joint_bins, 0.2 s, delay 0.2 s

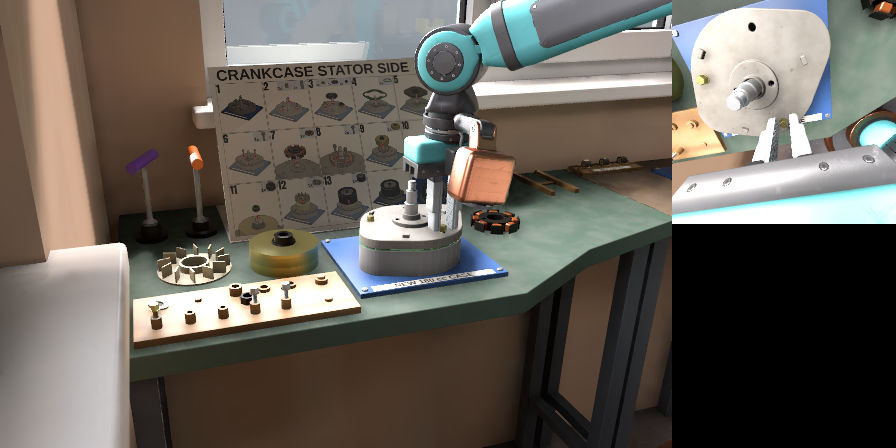R joints 16 -3 116 0 67 -132, 579 -144 81, 0 0 -100, -89 -45 0, 17. Base. Camera 611 690 396, 14 -92 -36, -99 -14 -1

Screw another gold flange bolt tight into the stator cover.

128 128 128 128 128 128 0 128 128 128
